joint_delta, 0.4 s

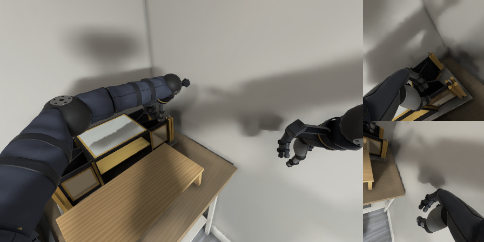R joints -37 135 37 120 81 -43 64, 519 -200 253, 0 0 -100, 99 17 0, 17, tips 15 31 124, 24 63 125, 7 63 125, -10 40 66, -21 39 59. L joints 95 24 -98 61 57 -93 96, 704 270 200, 0 5 -100, -49 -87 -4, 18, tips 15 -30 125, 23 -63 125, 7 -63 126, -10 -40 66, -22 -39 60. Torso joints 680. Base. Head 13 35. Camera 136 20 609, 80 19 -57, 23 -97 0

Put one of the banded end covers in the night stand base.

R500500500500500500500501t500500500i500500500m500500500r500500499l500500500 L505499496498505499498501t500501500i500500500m500499500l500500500 T501 B500500500
